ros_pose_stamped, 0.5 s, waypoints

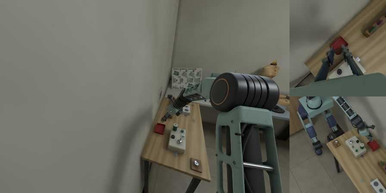R 626 218 147, 21 38 -90, 88 -47 0, 29. Camera 5 165 703, 81 28 -52, 32 -95 0
pose: {position: {x: 0.6260, y: 0.2180, z: 0.1472}, orientation: {x: -0.837, y: -0.500, z: -0.192, w: 0.115}}
gripper: {position: 0.0290}

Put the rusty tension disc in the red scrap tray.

pose: {position: {x: 0.6413, y: 0.2400, z: 0.0629}, orientation: {x: -0.842, y: -0.523, z: -0.116, w: 0.071}}
gripper: {position: 0.0232}
